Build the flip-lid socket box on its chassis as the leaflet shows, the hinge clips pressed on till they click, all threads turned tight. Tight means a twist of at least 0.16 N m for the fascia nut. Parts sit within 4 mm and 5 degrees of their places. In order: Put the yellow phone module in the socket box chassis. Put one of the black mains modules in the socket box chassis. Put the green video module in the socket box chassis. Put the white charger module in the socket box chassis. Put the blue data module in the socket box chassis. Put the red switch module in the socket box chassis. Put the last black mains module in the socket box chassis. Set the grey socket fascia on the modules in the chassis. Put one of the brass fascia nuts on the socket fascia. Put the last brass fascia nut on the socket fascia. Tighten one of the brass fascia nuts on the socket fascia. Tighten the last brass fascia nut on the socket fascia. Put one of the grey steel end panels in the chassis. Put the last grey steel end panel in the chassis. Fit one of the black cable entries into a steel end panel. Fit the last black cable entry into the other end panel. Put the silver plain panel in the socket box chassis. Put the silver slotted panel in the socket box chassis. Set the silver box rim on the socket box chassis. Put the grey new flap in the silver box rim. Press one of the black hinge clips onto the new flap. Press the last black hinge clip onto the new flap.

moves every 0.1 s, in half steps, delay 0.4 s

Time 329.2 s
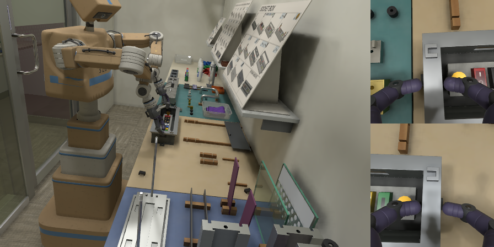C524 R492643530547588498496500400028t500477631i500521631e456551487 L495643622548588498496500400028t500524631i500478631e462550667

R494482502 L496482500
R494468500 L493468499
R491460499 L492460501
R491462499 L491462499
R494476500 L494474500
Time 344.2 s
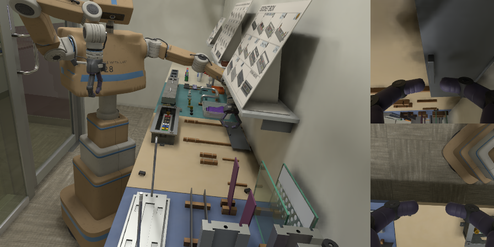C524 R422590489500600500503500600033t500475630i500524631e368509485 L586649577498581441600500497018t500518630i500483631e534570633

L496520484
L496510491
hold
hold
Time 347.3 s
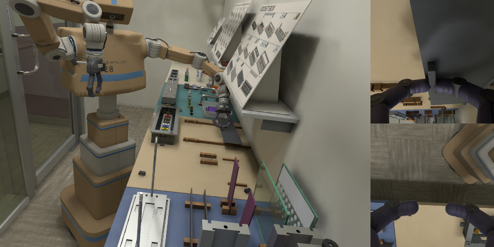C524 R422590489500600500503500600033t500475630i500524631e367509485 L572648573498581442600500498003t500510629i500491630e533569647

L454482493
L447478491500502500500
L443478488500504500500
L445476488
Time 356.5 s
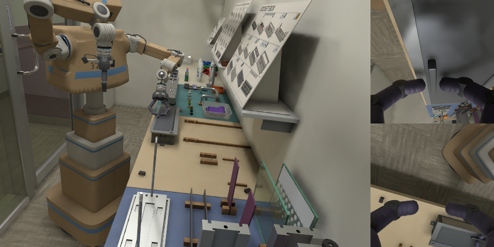C524 R426590509500600500477500597033t500475630i500524631e374509492 L482640575501582443600496497017t500517630i500484630e497573667

hold
hold
L505486502500498500500t500507500i500494501
L515474505498496501500t500511501i500490500
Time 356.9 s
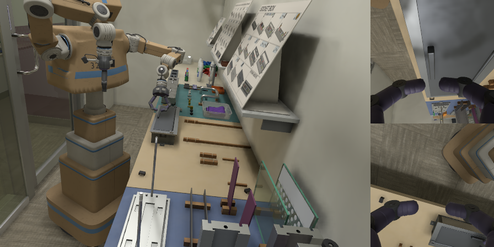C524 R426590509500600500477500597033t500475630i500524631e374509492 L482634576501582443600496497016t500516630i500484630e498569667

L529470512497494499500
L542472518497494499500i500494500
L544478517497492499500t500502499
L541484516496492500500
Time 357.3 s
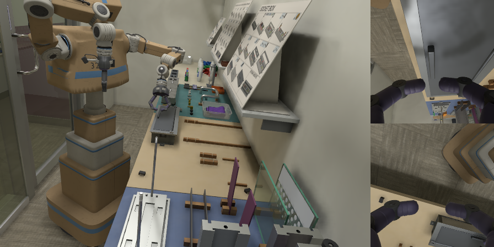C524 R426590509500600500477500597033t500475630i500524631e374509492 L482633576501582443600497498018t500517630i500483630e498568668

L545492516496492500500
L551498520496492500500
L542506518497494499500
L527512513497496499500
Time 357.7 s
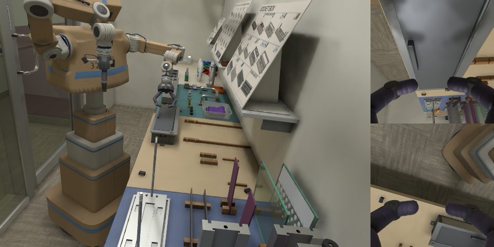C524 R426590509500600500477500597033t500475630i500524631e374509492 L490628579504581441600496502036t500527631i500474630e498565673

L512508504
L503502501499498498500
hold
hold
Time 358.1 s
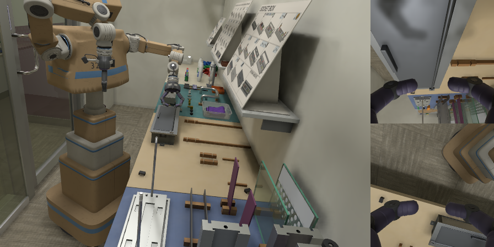C524 R426590509500600500477500597033t500475630i500524631e374509492 L500628583508579439600496508037t500527630i500474631e496566679

hold
hold
hold
L496496500
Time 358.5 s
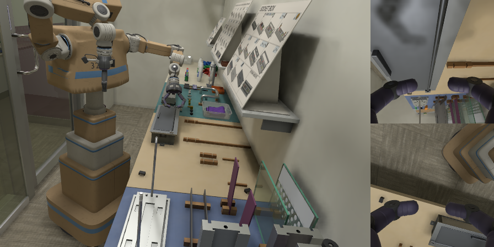C524 R426590509500600500477500597033t500475630i500524631e374509492 L502630583509579439599496509037t500527630i500474631e496567680

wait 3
B501499500
B504495500
B509489500
B514483500
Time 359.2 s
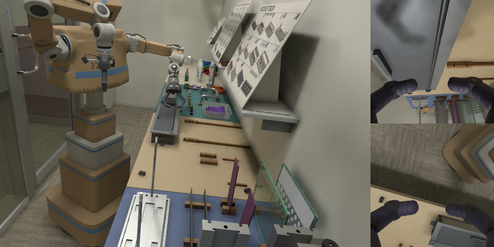C524 R426590509500600500477500597033t500475630i500524631e374509492 L502629583509579439599496509037t500527630i500474631e496567680

B518478500
B522472500
B527467500
B531463501
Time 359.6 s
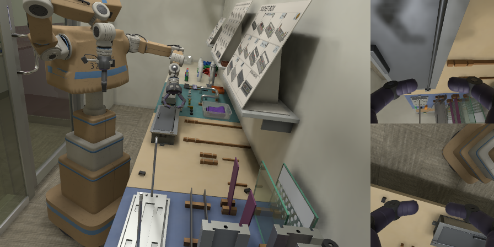C524 R426589505500600499477501597033t500475630i500524631e375509489 L502629579509579439599496509037t500527630i500474631e496567677

B535458501
B538453500
B540451500
B543448500
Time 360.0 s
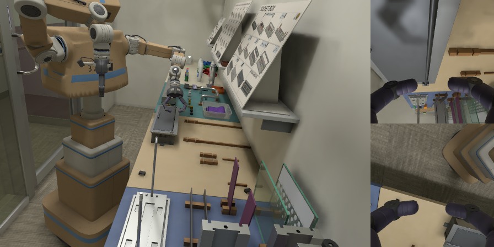C524 R428590489500600500477500597033t500475630i500524631e376509474 L504629563509579439599496509037t500527630i500474631e498567662

B546445500
B546445500
B546443501
B547442501
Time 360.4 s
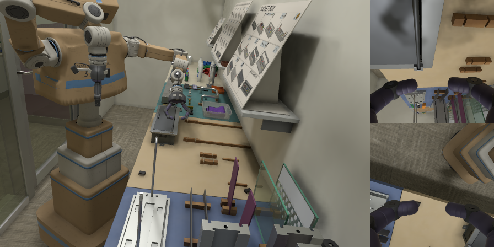C524 R432590464500600500477500597033t500475630i500524631e380509450 L508629538509579439599496509037t500527630i500474631e501567639

B547443500
B546444500
B546444500
B544446501
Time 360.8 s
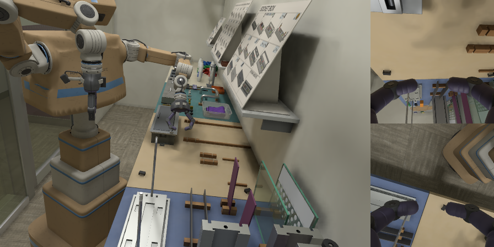C524 R436590434500600500476500597033t500475630i500524631e384509420 L512630508509579439599496509037t500527630i500474631e506567609

B542449501
B539453500
B536456500
L499498503 B532461500
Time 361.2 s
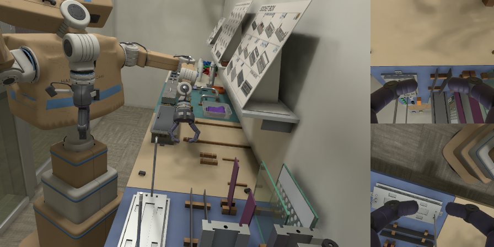C524 R441590403500600500476500597033t500475630i500524631e388509390 L516629478509579439599496509037t500527630i500474631e510567578

B528466500
B524471500
B520475500
B515482500
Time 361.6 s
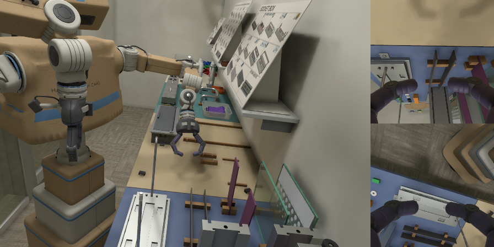C524 R444590378500600500476500597033t500475630i500524631e392509364 L520629453509579439599496510037t500527630i500474631e513567553

B510488500
B505494500
hold
hold
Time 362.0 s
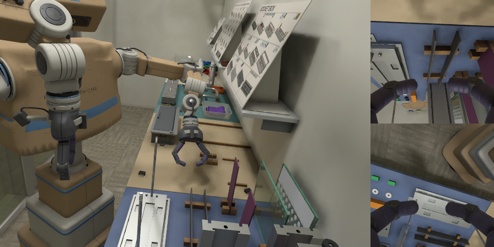C524 R446590363500600500476500597033t500475630i500524631e394509347 L522630438509579439599496509037t500527630i500474631e515567537

hold
hold
hold
hold
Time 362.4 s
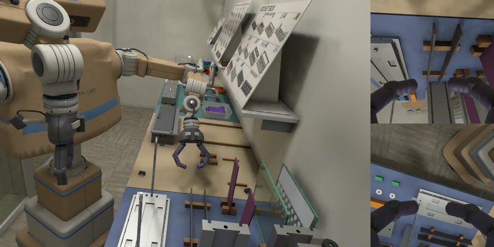C524 R446590361500600500476500597033t500475630i500524631e395509343 L522629435509579439599496510037t500527630i500474631e516567532

hold
L510502509
L524506516
L534512521
L542514524
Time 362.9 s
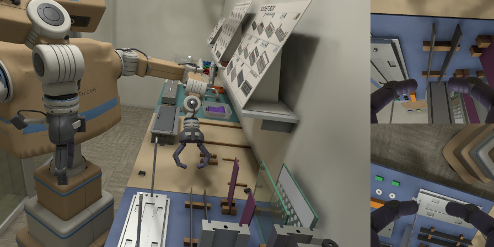C524 R447590361500600500476500597033t500475630i500524631e395509343 L522630435509579439599496509037t500527630i500474631e516567532

L560522532
L571526538
L576528538
L568524531497496499500
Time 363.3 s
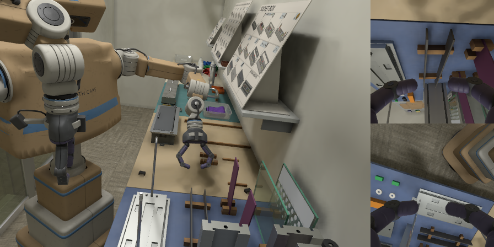C524 R447590361500600500476500597033t500475630i500524631e395509343 L527631438509579439599496509037t500527630i500474631e515567534

L552518522497494499500
L542514518495490498500
L546518518493486499500
L553520519490484497500
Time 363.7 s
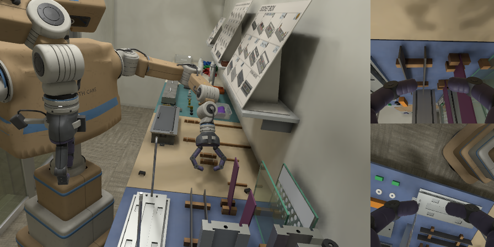C524 R447590361500600500476500597033t500475630i500524631e395509343 L541637445509579439599496509037t500527630i500474631e514569537

L550518516490484497500
L542516513491486499500
L541516511491486499500
L545516510490486497500
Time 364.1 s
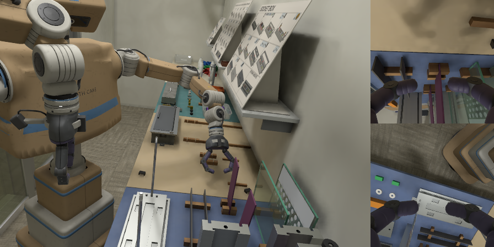C524 R447590361500600500476500597033t500475630i500524631e395509343 L552641449513576437599496516037t500527630i500474631e514571538

L545516510490486497500
L542516509491486499500
L543516506491486499500
L545516504491488499500
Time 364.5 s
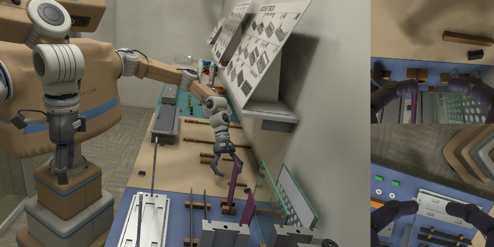C524 R447590361500600500476500597033t500475630i500524631e395509343 L563646452520572433597498526037t500527630i500474631e513575537

L539514501493490499500
L532512500495492498500
L517504500
hold
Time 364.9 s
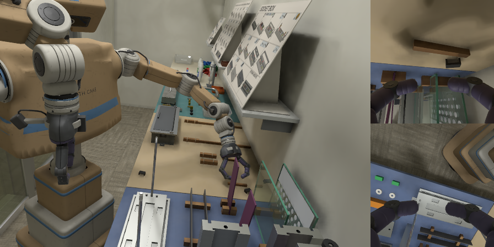C524 R447590361500600500476500597033t500475630i500524631e395509343 L573650454526567431594499535037t500527630i500474631e513579534

hold
hold
hold
hold
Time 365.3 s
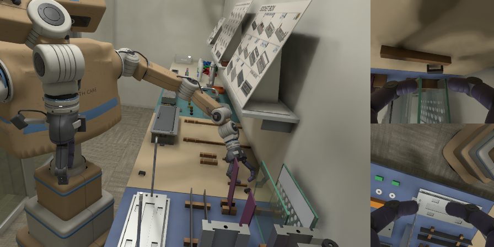C524 R447590361500600500476500597033t500475630i500524631e395509343 L580653454530564430592501540037t500527630i500474631e513583528

L497496499
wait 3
L503502492
L508510484500498500500
L511516478
L511516478
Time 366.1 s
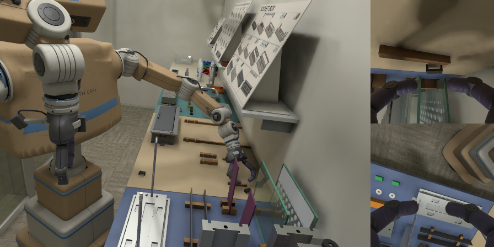C524 R447590361500600500476500597033t500475630i500524631e395509343 L580653453531564430592500540037t500527630i500474631e513583528

L508512482
L503508486
L500504494
hold
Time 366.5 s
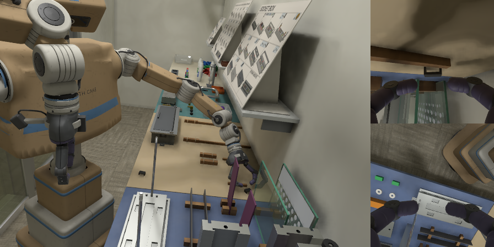C524 R447590361500600500476500597033t500475630i500524631e395509343 L582655451531564430591501540037t500527630i500474631e514584522

L496496500
Lt500492500i500506500
Lt500497499i500503499
Lt500492498i500510496
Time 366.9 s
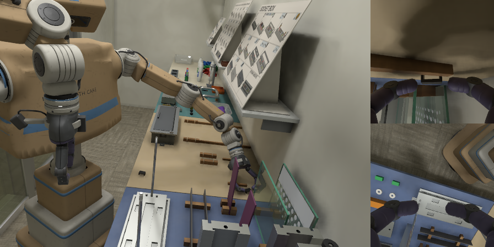C524 R447590361500600500476500597033t500475630i500524631e395509343 L584658448531564430591500541037t500527630i500474631e514586515

Lt500492500i500505500
hold
Lt500503501i500500501
Lt500499497i500512494
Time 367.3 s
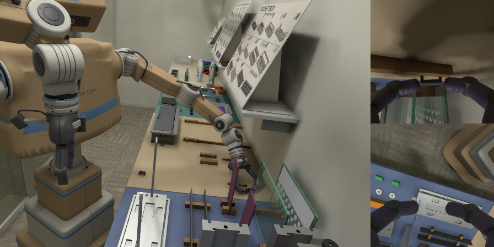C524 R447590361500600500476500597033t500475630i500524631e395509343 L584658448531564430591500541029t500523629i500477630e514586515

Lt500493493i500521487
Lt500487492i500522486
Li500519488
Lt500485493i500521489
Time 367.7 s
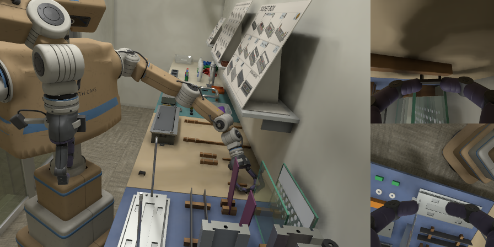C524 R447590361500600500476500597033t500475630i500524631e395509343 L584658448531564430591500541022t500519630i500480630e514586515

Lt500489495i500516493
Lt500493497i500511496
L496494500t500491496i500515493
L496482500t500489494i500516491
L492468501t500490495i500515492
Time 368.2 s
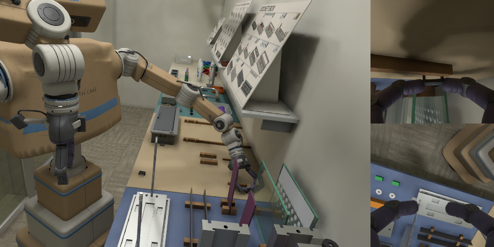C524 R447590361500600500476500597033t500475630i500524631e395509343 L584658448531564430591500541019t500519629i500483629e514586515

L470458510502496504500t500494497i500510495
L445456520503490507500
L431452539508480514500t500493497i500511495e489464595
L432448556510472520500t500492496i500513493e487454585
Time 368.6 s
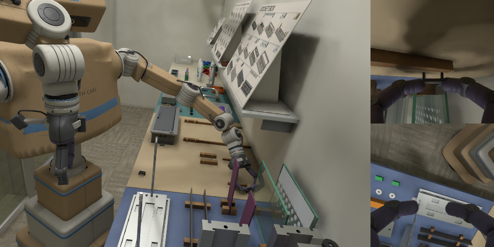C524 R447590361500600500476500597033t500475630i500524631e395509343 L584656448531564430591500541019t500519629i500483630e514585516

L439446572512464525500t500490495i500515492
L452452580512460525500t500489494i500517490
L463458580514460524500t500488494i500519489
L474464569513464521500t500487492i500520487
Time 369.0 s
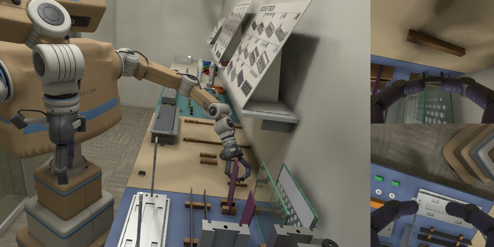C524 R447590361500600500476500597033t500475630i500524631e395509343 L573647454534570437586505551019t500519630i500483630e513580533

L484472556510470515500t500487493
L488478546509474511500t500485492i500521487
L487478548509472511500t500486493
L487476557510468513500
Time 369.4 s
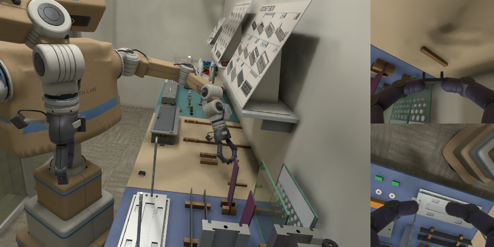C524 R447590361500600500476500597033t500475630i500524631e395509343 L564638470537580453567512573019t500519630i500484630e509571548

L487470574512460513500
L487468590514452514500i500520488
L487470596513450512500
L490470599515450509500t500487493i500520489e496472510
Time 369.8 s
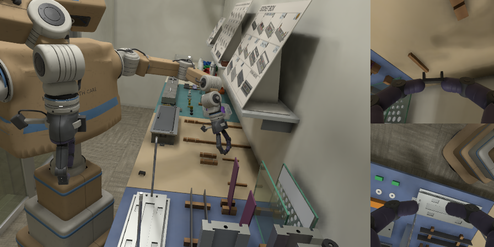C524 R447590361500600500476500597033t500475630i500524631e395509343 L562634481539586466550512586019t500519630i500483630e508567551

L493478594513458506500e494470511
L495484584510466504500i500519489e493474514
L495492567508476503500t500489494i500517490e494484511
L497498551505484502500t500491495i500515492e493492509
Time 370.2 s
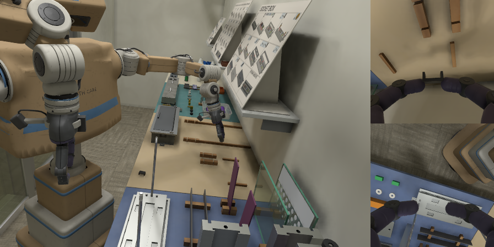C524 R447590361500600500476500597033t500475630i500524631e395509343 L560629501539591487518507598019t500519630i500483630e506562555

L498508538503492501500t500494497i500509495
L497514529t500495497
L496510517
L498502505502500499500
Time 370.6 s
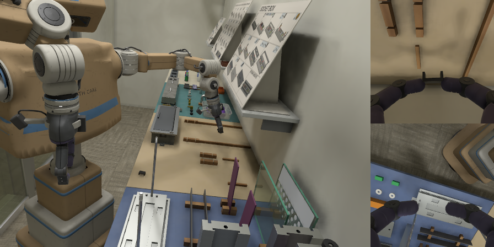C524 R447590361500600500476500597033t500475630i500524631e395509343 L559626517538592501496501600019t500519630i500483630e503557559

hold
L497496499
B500499501
B495493510
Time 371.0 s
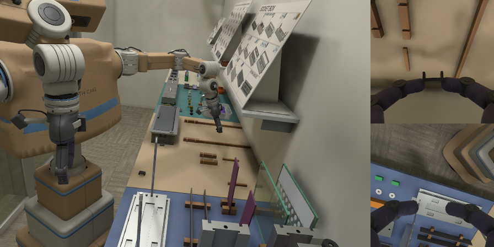C524 R447590361500600500476500597033t500475630i500524631e395509343 L559629523538593502493500600019t500519630i500484630e501558561

B488483527
Lt500494497i500510495 B481472544
B476465555
B473461561
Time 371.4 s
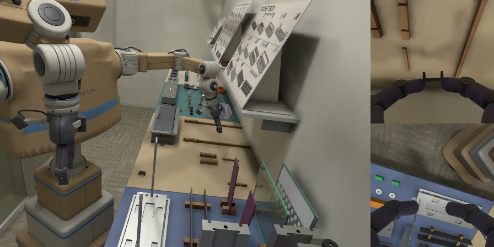C524 R447590361500600500476500597033t500475630i500524631e395509343 L559629523538593503493500600019t500519630i500484630e501558561

B475463559
B479470548
B486480531
hold
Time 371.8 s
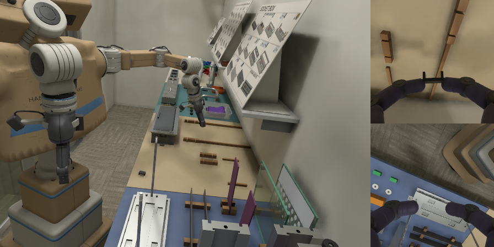C524 R445589361500600500463500593033t500475630i500524631e396509337 L535629536537592508480500598019t500519630i500484630e477558566

hold
hold
hold
hold
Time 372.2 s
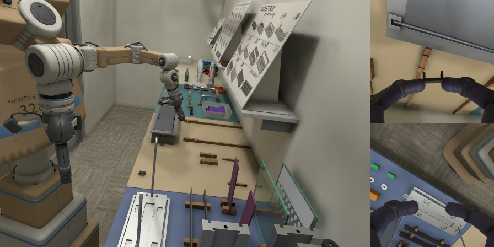C524 R444590361500600500452500588033t500475630i500524631e400509331 L512629546536592512468500595019t500519630i500484630e447558568

hold
hold
hold
hold
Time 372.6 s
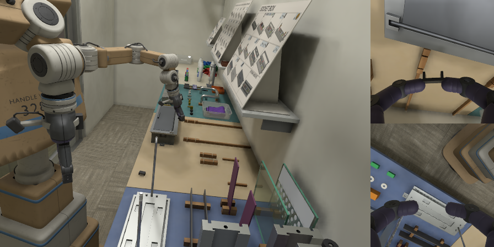C524 R445590361500600499452500588033t500475630i500524631e400509331 L513629546536593512468500595019t500519630i500484630e446558568

hold
L495484509
L496472521
L494470533
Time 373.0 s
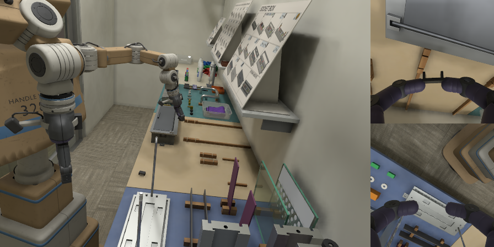C524 R445590361500600500452500588033t500475630i500524631e399509331 L513629546536593512468500595019t500519630i500484630e446558568

L493474542
L491476564
L490478582
L489480595
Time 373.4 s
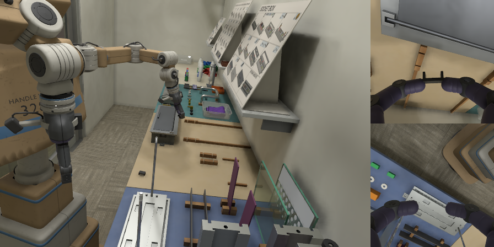C524 R445590361500600500452500588033t500475630i500524631e399509331 L513626549536592512468500595019t500519630i500484630e445557569

L487484600502498499500t500493497i500511494
L489490591504492498500t500492496i500513493
L491494573506484500500t500491496i500514492
L493496557507476501500t500489495i500516491
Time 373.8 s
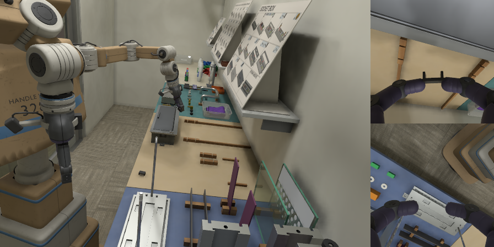C524 R445590361500600500452500588033t500475630i500524631e399509331 L511622564536593512469500595019t500519630i500484630e438557573

L492496551509470501500t500491496i500514492
L493500557514458498500t500490495i500516491
L491502568518446497500t500493497i500511494
L492506570521442494500t500492496i500512493
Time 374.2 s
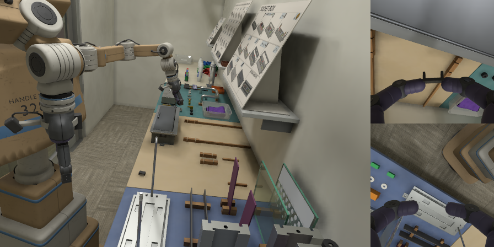C524 R445590361500600500452500588033t500475630i500524631e399509331 L509621582534592517461498592019t500519630i500484630e433557575

L492508570524440490500t500491495i500514492
L493512572524438486500t500490495i500515491
L492516570527440482500t500489494i500517490
L492522570529442482500t500488493i500518489
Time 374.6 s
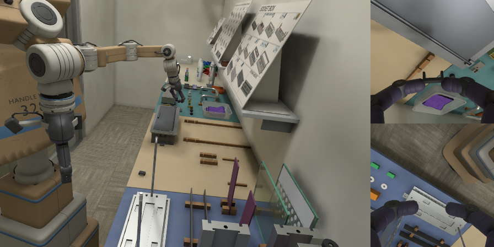C524 R445590361500600500452500588033t500475630i500524631e399509331 L508622596527590535434491575019t500519631i500484630e437557574

L492528566529448480500
L493530552525460481500e543518467
L493532537522470485500e537524470
L496530523516478487500e532528472
